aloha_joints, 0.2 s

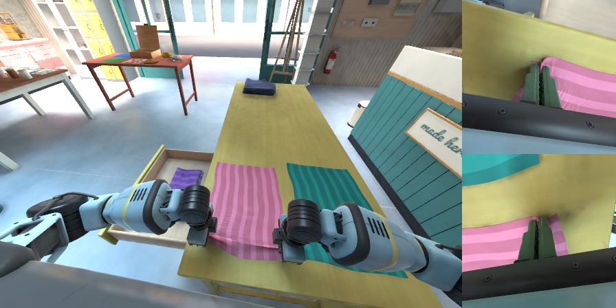R joints 74 37 -80 123 58 -94 -10, 347 -126 815, 0 0 -100, -100 -3 0, 3. L joints 72 37 -78 122 57 -95 -8, 349 126 814, 0 -1 -100, 100 2 0, 3. Torso joints 449. Base. Head 9 43. Camera 170 12 1368, 72 11 -68, 15 -99 0
[1.260, 0.638, -1.361, 2.129, 0.995, -1.657, -0.142, 0.03, 1.289, 0.642, -1.395, 2.141, 1.004, -1.643, -0.171, 0.02, 0.449, 0.000, 0.000, 0.000, 0.149, 0.749]

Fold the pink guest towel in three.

[1.262, 0.640, -1.357, 2.143, 1.001, -1.666, -0.134, 0.05, 1.288, 0.645, -1.393, 2.158, 1.007, -1.652, -0.156, 0.05, 0.448, 0.000, 0.000, 0.000, 0.149, 0.749]
